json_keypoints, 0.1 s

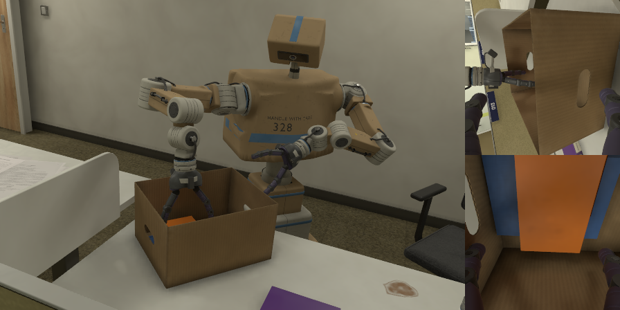R 409 -513 129, 20 2 -98, -12 99 0, 126, tips 0 -75 146, 0 74 147. L 302 -239 197, 12 -90 -42, -5 41 -91, 126, tips 0 75 146, 0 -74 147. Camera 1367 -827 734, -85 38 -37, 38 92 8
{"right": {"points": [384.9, -516.1, 246.3, 417.8, -585.8, 128.8, 400.1, -440.7, 128.7], "thumb": [0.0, -74.9, 146.1], "index": [0.0, 74.2, 146.6]}, "left": {"points": [288.5, -131.1, 247.2, 298.6, -209.0, 130.8, 306.2, -269.5, 263.6], "thumb": [0.0, 74.8, 145.9], "index": [0.0, -73.8, 146.8]}}

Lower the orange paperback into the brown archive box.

{"right": {"points": [397.8, -533.7, 246.6, 431.1, -605.7, 130.6, 413.6, -460.9, 127.5], "thumb": [0.0, -74.4, 146.0], "index": [0.0, 74.1, 146.6]}, "left": {"points": [284.2, -94.9, 267.1, 293.9, -172.6, 150.5, 301.5, -233.4, 283.1], "thumb": [0.0, 74.3, 145.8], "index": [0.0, -73.6, 146.9]}}
